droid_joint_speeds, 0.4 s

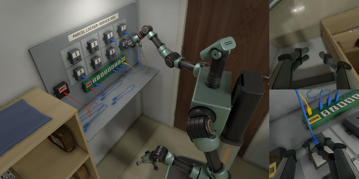R joints 73 32 52 33 -84 -78, 748 -509 1126, 73 7 -68, 32 84 44, 0, tips 0 -6 142, 12 16 148, -12 -4 140. L joints -33 9 132 11 -64 -117, 364 232 714, 56 -12 -82, 47 86 20, 26, tips 0 22 145, 12 -22 147, -12 -21 146. Torso joints 620. Base. Camera 98 849 1849, 32 -71 -62, -93 -37 -5

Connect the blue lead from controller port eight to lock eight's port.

[-0.05, 0.04, 0.13, 0.04, -0.09, 0.04, 1.00, 0.000, -0.031, 0.024, 0.000, 0.042, 0.026, 0.000, 0.013, 0.008, 0.13, 0.07, 0.06, 0.02, -0.21, 0.21, 0.79, 0.000, 0.000, 0.000, 0.000, 0.000, 0.000, 0.000, 0.000, 0.000, 0.000, 0.000, 0.000, 0.000]
